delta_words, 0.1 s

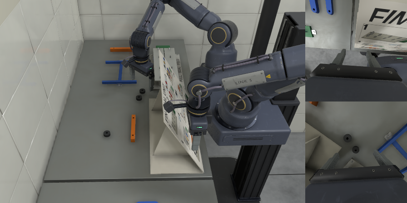R -47 839 1109, 0 100 0, -72 0 69, 110. L 134 716 653, 0 100 0, -3 0 100, 65. Base. Camera 1759, 0 65 76, 100 0 0

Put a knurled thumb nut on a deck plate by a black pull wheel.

R right 1 down 4 B500500500
